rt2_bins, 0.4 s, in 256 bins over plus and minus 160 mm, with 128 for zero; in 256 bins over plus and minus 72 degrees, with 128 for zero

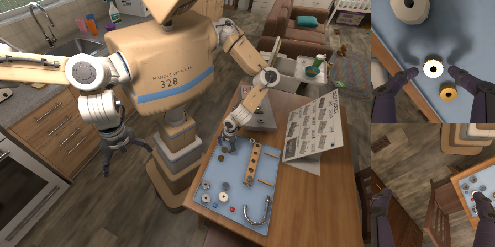R 296 -338 1163, 0 0 -100, 0 100 0, 126, tips 0 -74 146, 0 74 147. L 285 153 785, -1 1 -100, 100 7 -1, 47, tips 0 32 146, 0 -31 147. Base. Camera 633 -340 1663, -55 36 -76, 57 82 -2

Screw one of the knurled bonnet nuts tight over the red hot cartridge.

0 128 128 128 128 128 128 0 128 128 128 128 128 128 128 128 121 128 127 128 164 128 126 128 128 131 128 128 128 128
